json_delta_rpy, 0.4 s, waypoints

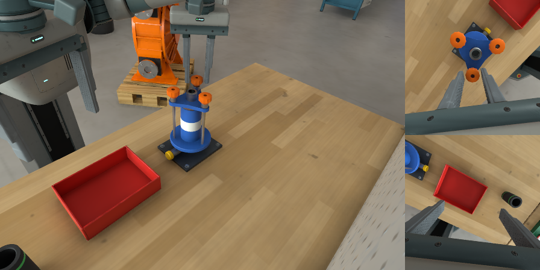R 457 -271 260, 0 0 -100, 0 -100 0, 128. L 548 68 215, 0 0 -100, -89 -46 0, 39. Camera 797 -474 541, -28 69 -66, 91 42 5

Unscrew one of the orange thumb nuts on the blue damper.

{"right": {"position": {"x": -0.1, "y": -0.2, "z": -0.1}, "rotation": {"roll": 0.0, "pitch": -0.1, "yaw": 0.0}}, "left": {"position": {"x": 0.2, "y": 0.0, "z": 0.3}, "rotation": {"roll": 0.2, "pitch": -0.1, "yaw": -1.7}, "grip": 0.00}}
